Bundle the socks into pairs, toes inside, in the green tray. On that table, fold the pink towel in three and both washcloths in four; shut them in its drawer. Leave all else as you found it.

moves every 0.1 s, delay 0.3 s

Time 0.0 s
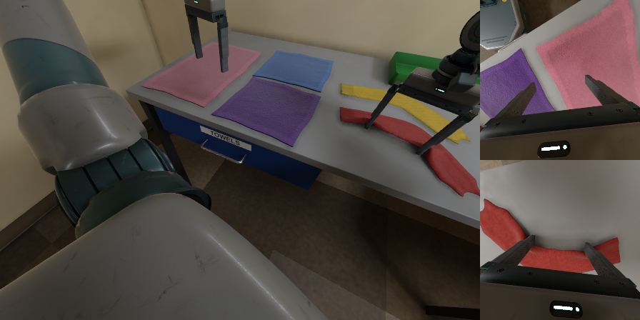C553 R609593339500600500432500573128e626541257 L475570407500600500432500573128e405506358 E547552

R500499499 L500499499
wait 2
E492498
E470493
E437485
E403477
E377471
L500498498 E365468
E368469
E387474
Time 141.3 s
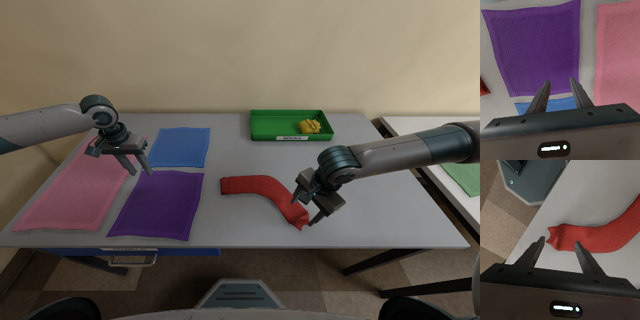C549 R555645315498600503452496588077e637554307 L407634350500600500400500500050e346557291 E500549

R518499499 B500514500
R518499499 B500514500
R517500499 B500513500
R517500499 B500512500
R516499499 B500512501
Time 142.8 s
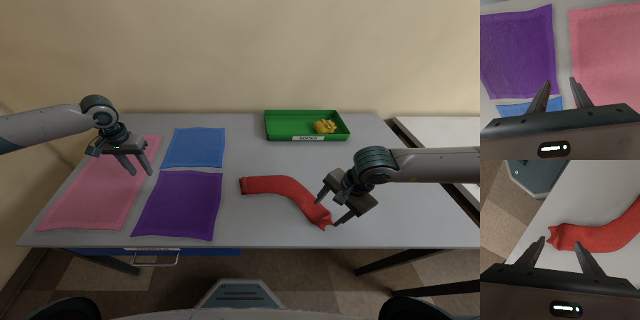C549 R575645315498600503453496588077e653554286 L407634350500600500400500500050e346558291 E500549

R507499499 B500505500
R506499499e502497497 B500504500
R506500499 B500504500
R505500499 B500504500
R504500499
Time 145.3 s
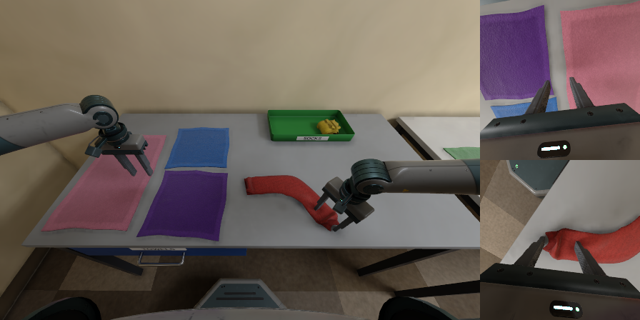C549 R577656315498600503450497586077e653558285 L407634351500600500400500500050e347558291 E500549

R497500505501500500486
R496500507501500501500
R496500507501500501493
R496500506
R496500506502500501490
R496500505502500501490
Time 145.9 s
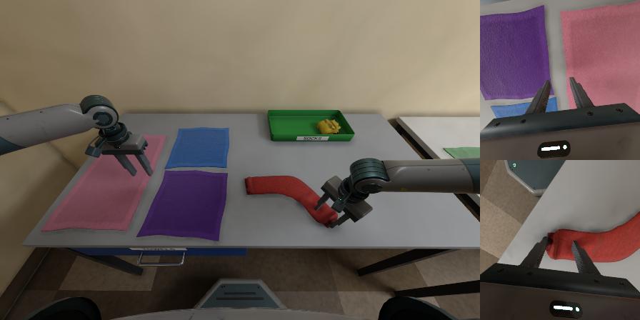C549 R576656317497600504450495586056e653559286 L407634351500600500400500500050e347558291 E500549

R496500505502500501494
R497500504
R497500504501500500492
R498500503
R498500503501500501493
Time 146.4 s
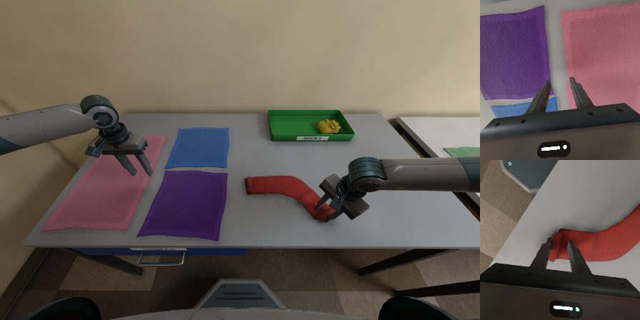C549 R575656319496600506450493586040e652559287 L407634351500600500400500500050e347558291 E500549

R499500502
R499500501501500501493
R500500501502500501500
R500500500502500501491
R500500500501500500491
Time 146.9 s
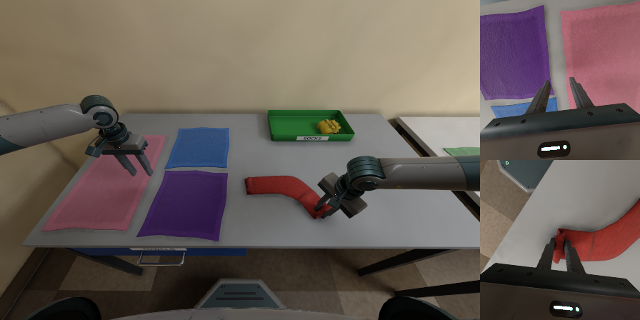C549 R574656321495600508450491586018e652559288 L407634351500600500400500500050e347558291 E500549

R500501499500500500495
R500501499500500500495e499497503
hold
hold
hold
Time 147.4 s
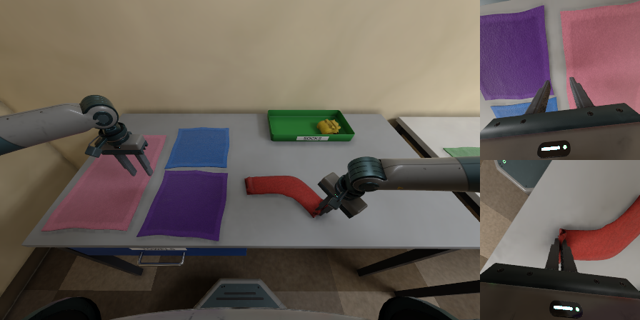C549 R574656321495599509450489586005e652559287 L407634351500600500400500500050e347558291 E500549

hold
R500495499496500497500
R500490500493500495500
R499485502490500494500
R498483504489500494500
R497483505489500493500
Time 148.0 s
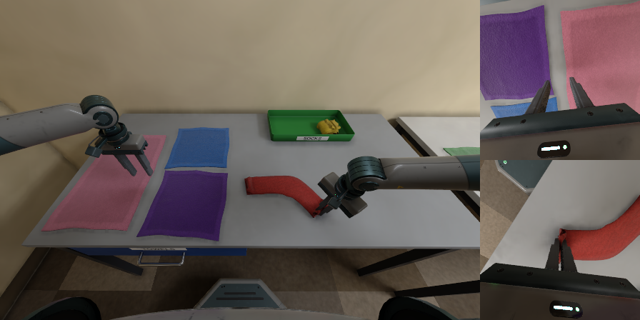C549 R574655321496600506450493586005e650558290 L407634351500600500400500500050e347558291 E500549

R495484506489500493500
R494486508489500493500
R494487510489500493500
R493489511489500493500
R493490511489500493500
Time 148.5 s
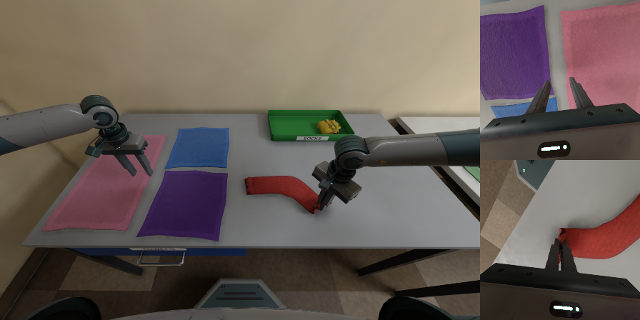C549 R572648324506599490450511586005e643553301 L407634350500600500400500500050e347558291 E500549

R492492512489500494500
R492493513489500494500
R492496513489500494500
R492498513490500493500
R492500513490500493500e467501526
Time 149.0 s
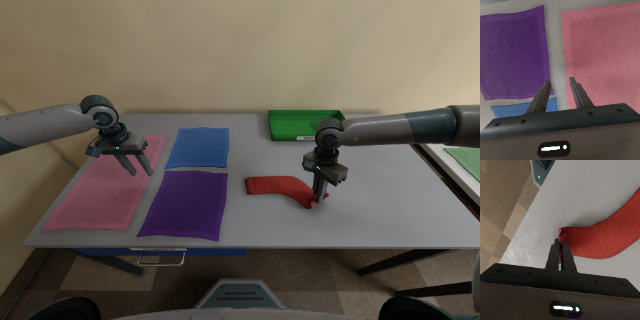C549 R569645329515595474452530582005e632550313 L407634350500600500400500500050e347558291 E500549

R492502512490500493500e466503525
R493503511489500494500
R493505510489500494500
R494506509489500494500
R495508509490500493500
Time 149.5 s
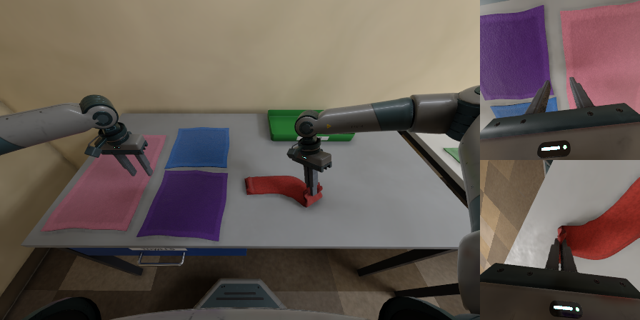C549 R566644335523588460456547577005e618551324 L407634350500600500400500500050e347557291 E500549

R496509507490500493500
R497510505490499493500
R498510504490499494500
R499510502490499494500
R500507501493500496500
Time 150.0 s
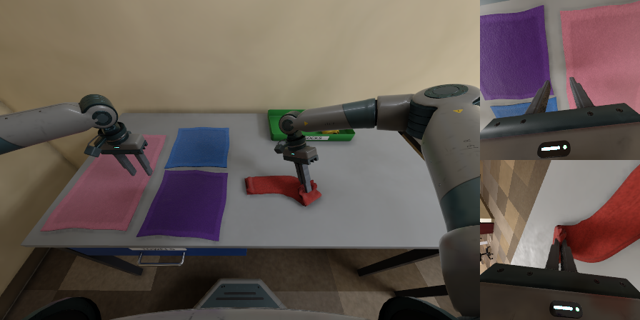C549 R563648339531578446461562568005e605557331 L407634350500600500400500500050e347557291 E500549

hold
R501501499
hold
hold
hold
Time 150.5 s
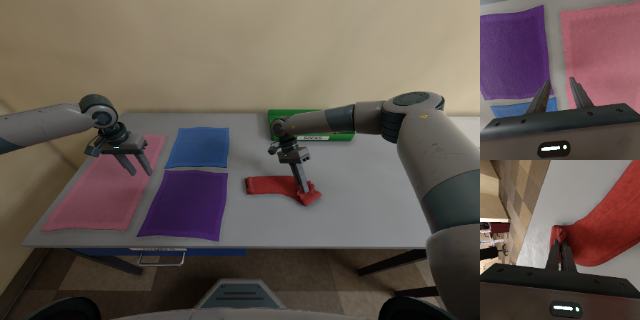C549 R563651339535571439464570561005e598561334 L407634350500600500400500500050e347557291 E500549

R501498499500500500510
R501497499500500500517
R501495499
R501494500
R499490503
R497486506
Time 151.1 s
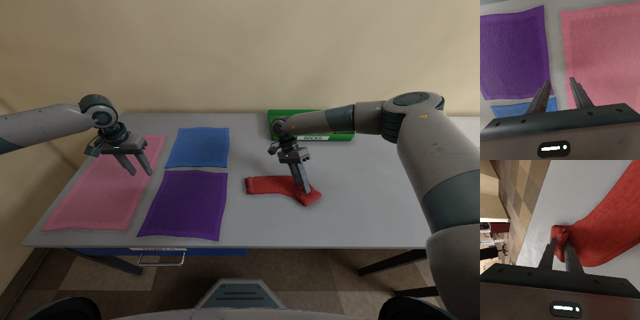C549 R563650339535571439464570561022e598561334 L407634350500600500400500500050e347557291 E500549

R493481511
R491479514500500500504
R491480514
R493484512501500500505
R497490507505500503500
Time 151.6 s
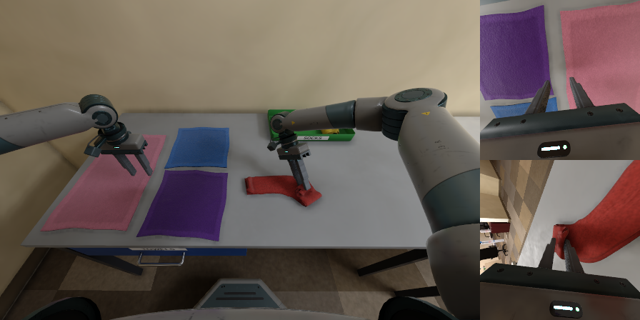C549 R562645342535571439464570561022e596558335 L407634350500600500400500500050e347557291 E500549

R499495503511500506500e517484494
R502498499515500509500
R502499497517500510505
R502500496517500511500
R502500496517500511500
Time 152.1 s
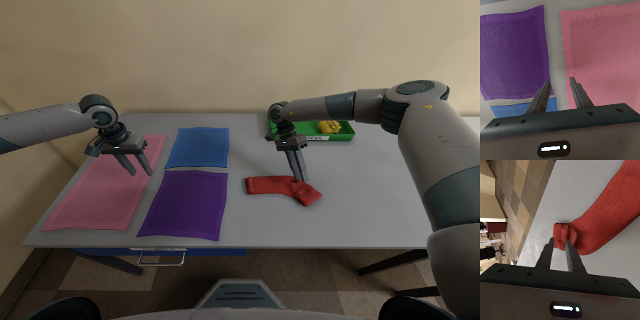C549 R559641346533577445462564566029e600553334 L408634350500600500400500500050e347557290 E500549

R503499495516500510500
R504499493516500510505
R505499491517500510500
R506499490517500511500
R507500487517500511500
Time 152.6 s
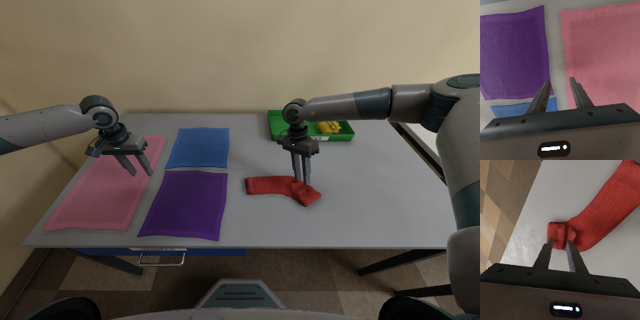C549 R560641345521592466454540579039e616548325 L407634350500600500400500500050e347558291 E500549

R508500485516500511505
R510501483516501510500
R511501481516501510500
R513501478517500510500
R513500477516500510500e540507451
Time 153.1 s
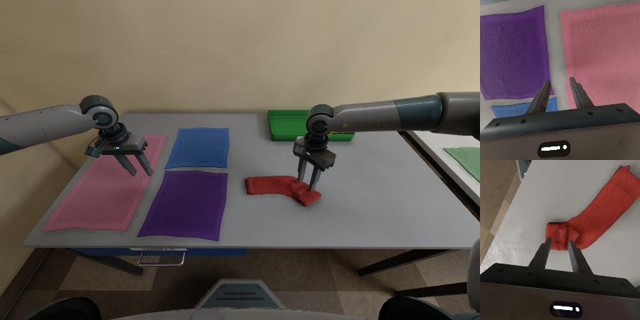C549 R562641341506599490450512586044e634548311 L407634350500600500400500500050e347558291 E500549

R509500483511500507500
R505499491506500504503
R501499497
R500500499500500500500
hold
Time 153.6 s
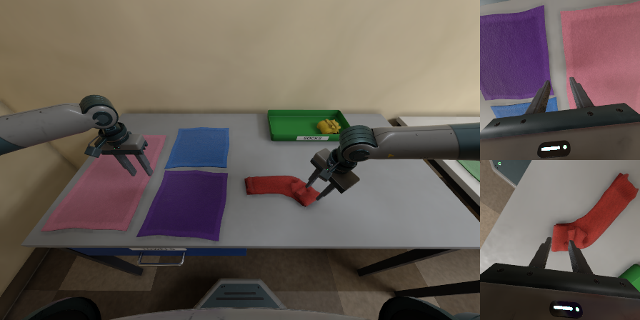C549 R567641333493599512450486586044e647550295 L407634350500600500400500500050e346557291 E500549

hold
R500499499
hold
hold
hold
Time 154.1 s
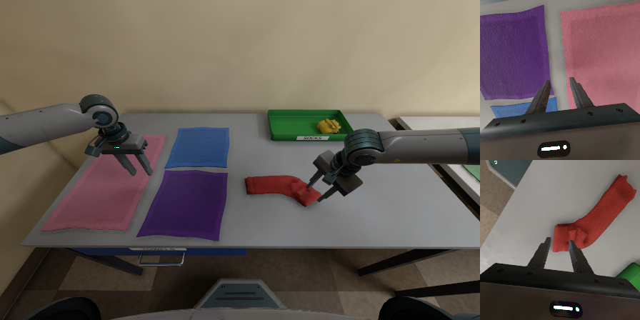C549 R567641333493599512450486586047e648550294 L407634350500600500400500500050e347557291 E500549

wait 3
R499508499500500500497
R499516499500500500495
R499522499501500501500
R500522500
R500519499
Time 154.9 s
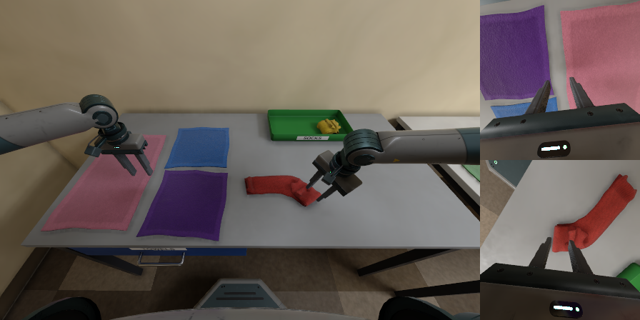C549 R567643333493599512450486586042e647552295 L407634350500600500400500500050e347557291 E500549

R500516499
R500514499501500500500
R500512500501500500497
R500509500501500500497
R500507499500500500497
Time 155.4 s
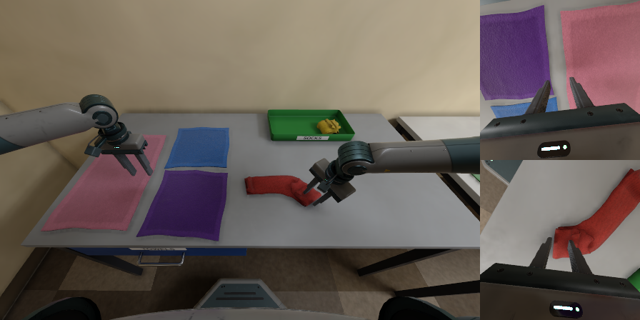C549 R567652333492599513450485585042e647556296 L407634350500600500400500500050e347557291 E500549

R500504499
hold
hold
hold
hold
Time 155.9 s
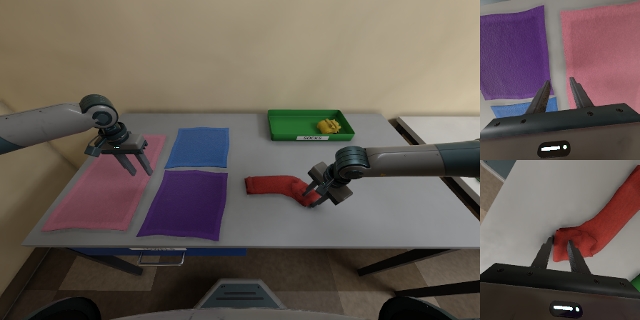C549 R567655333492599513450484585039e646558296 L407634350500600500400500500050e347557291 E500549

hold
R500500500501500501496
R499500501502500501490
R499500502503500502500
R498500502503500502492
R498500503504500502500
R498500503505500502496
R498499503505500503500
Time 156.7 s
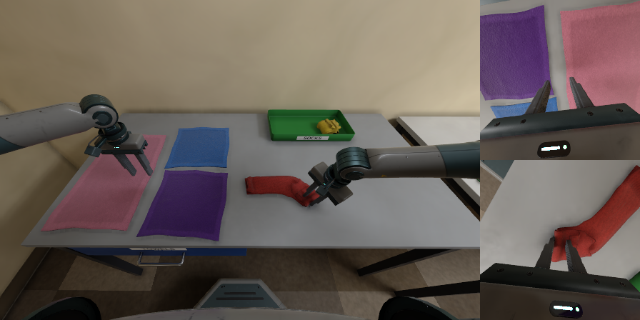C549 R566655334491598516451482585021e647559295 L407634350500600500400500500050e347557291 E500549

R498499503506500504500
hold
hold
hold
R500500500500500500491
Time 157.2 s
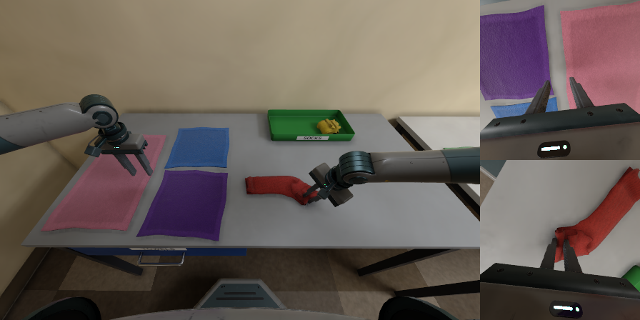C549 R566655335487597523452474583018e649560292 L407634350500600500400500500050e347557291 E500549

R500500499500500500491
hold
hold
hold
hold
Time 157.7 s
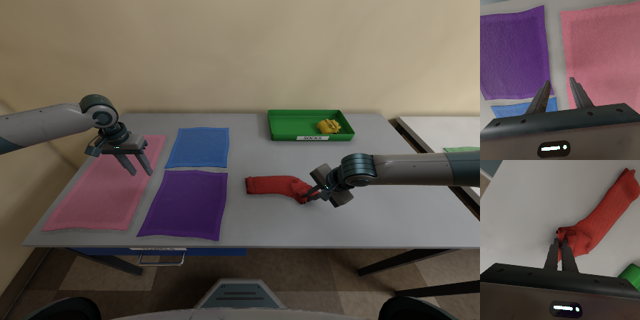C549 R565654335486596524452472583008e650560291 L407634351500600500400500500050e347557291 E500549

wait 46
R500494500498496496500e493490512
R499488500496492493500
R497483502495489490500
R495481502494488489495
R494481503494488488500
R493482503494488489500
R491483504494488489500
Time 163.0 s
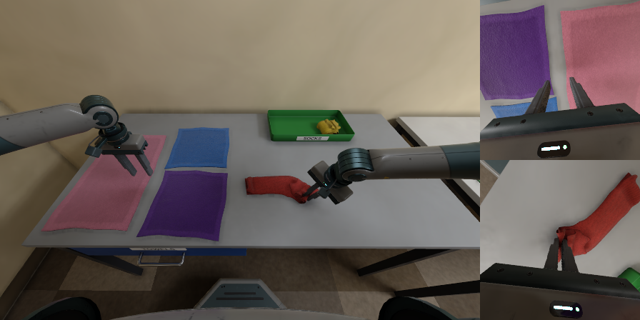C549 R565651336491598519443480579007e645555298 L407634351500600500400500500050e347558291 E500549

R489484505494488489500
R487486506494488489500
R486487507494488489500
R485489508494487489500
R485490508494487489500
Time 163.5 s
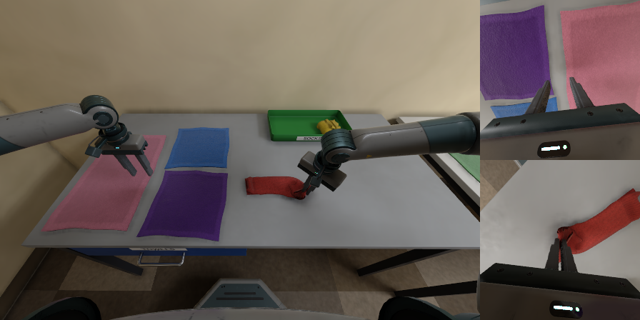C549 R561644338505599510428497569006e633548311 L407634350500600500400500500050e347558291 E500549

R485492508494488489500
R484494508494488489500e457489528
R484496509495488489500
R484498509495487489500
R484500508495488489500
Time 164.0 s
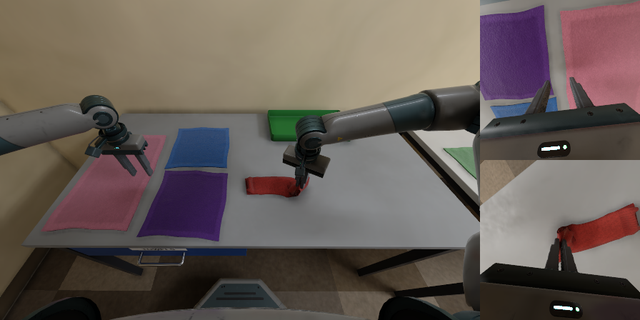C549 R555640341520598503418515555006e617543324 L407634350500600500400500500050e347558291 E500549

R484502508494488489500
R485504508494488489500
R486505508494487489500
R488507507495487489500
R489508506495487489500
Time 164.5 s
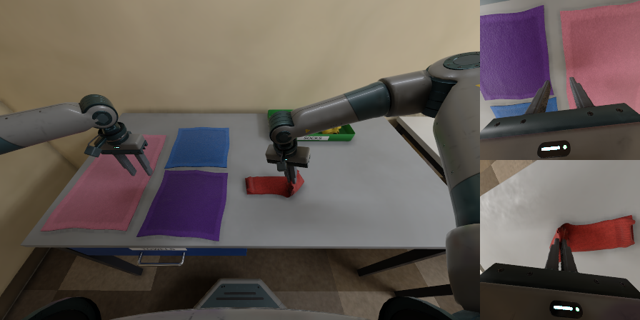C549 R548640345535594499413533538006e599541334 L407634350500600500400500500050e347557291 E500549

R490510505495488489500
R491511504494488489500
R493512504494488489500
R494513503494488489500
R496513502495488489500
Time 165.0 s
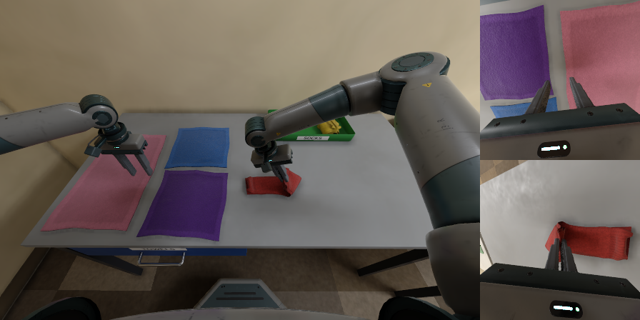C549 R543643349550587499415549519006e582545339 L407634350500600500400500500050e347557291 E500549

R498513500495488490500
R499509500496491493500
hold
hold
hold
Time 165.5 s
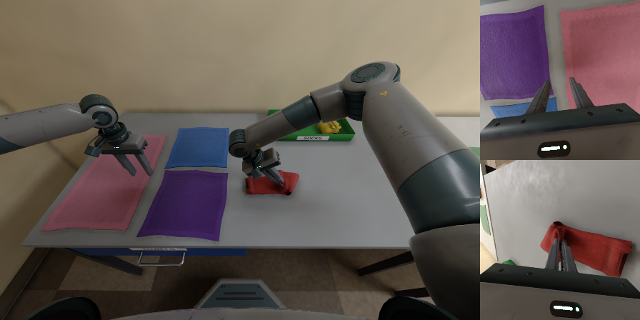C549 R540649350563578502422563500006e569551342 L408634350500600500400500500050e347557291 E500549

hold
hold
hold
R502499499
hold
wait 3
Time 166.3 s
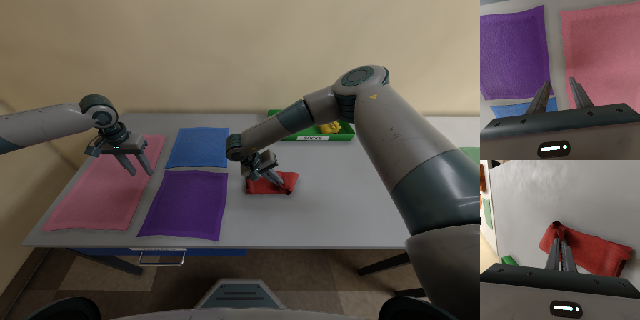C549 R540650350564577502423564497006e568551342 L408634350500600500400500500050e347557291 E500549

hold
R501499499500500500510
R501498499500500500516
R501496499
R500494499
R498491499
R496487499500500500503
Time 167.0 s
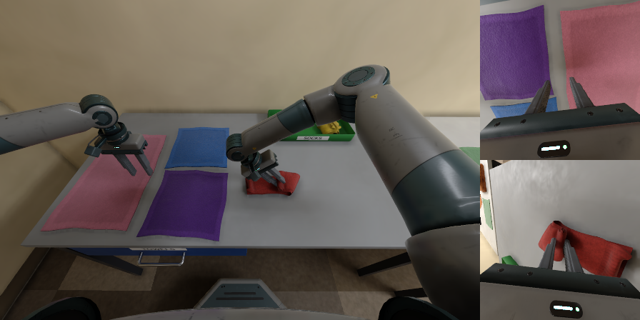C549 R541650350564577502423564497022e568551342 L408634350500600500400500500050e347557291 E500549

R492482499
R489478498
R487480498
R485483498500500501504
R485490498500500505500
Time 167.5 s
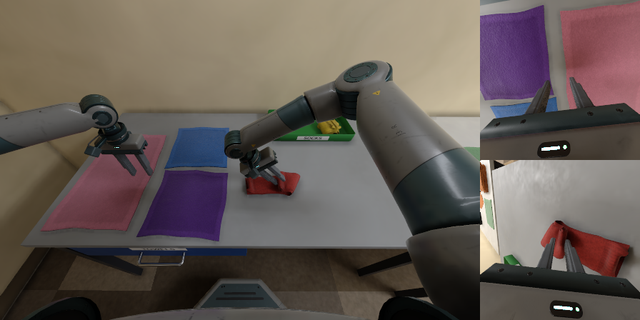C549 R539645350564577502423564497025e567547342 L408634350500600500400500500050e347557291 E500549

R484494499500500510500
R485498499499499513500
R484500499499499515505
R483501498499499515500e519497498
R481501498499499516500
